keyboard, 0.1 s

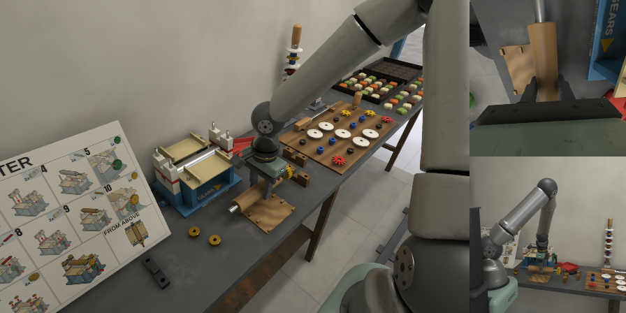R 81 520 512, 0 100 0, -69 0 72, 37. Base. Camera 569, 1 62 78, 100 -2 0

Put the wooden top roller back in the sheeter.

> a3 r21 w1 x37
